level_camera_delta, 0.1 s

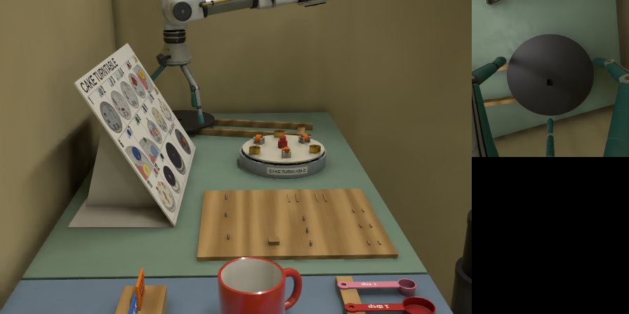R -164 422 1475, 0 100 0, -64 0 77, 175, tips 0 -105 191, 88 51 192, -88 50 192. Base. Camera 459, 0 35 94, 100 1 0

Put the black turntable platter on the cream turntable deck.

R500517500500504500491t500514505i483490506m518490506 B500500500
